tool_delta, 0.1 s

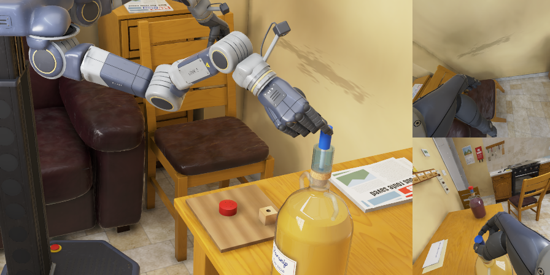R 245 532 1066, 77 63 12, 15 0 -99, 9, tips 15 30 124, 15 63 126, 7 45 63, -10 42 56, -22 42 51. L 55 679 1898, 3 100 -5, -61 -2 -80, 96, tips 15 12 123, 21 -106 124, 4 -106 125, -13 -107 122, -28 -104 102. Base. Camera 950, 1 47 88, 100 -2 0

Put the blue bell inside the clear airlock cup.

R496499503500500500491t501509498i502492498m500499500r500500500l501499501 L500500500500500500500 B500500500
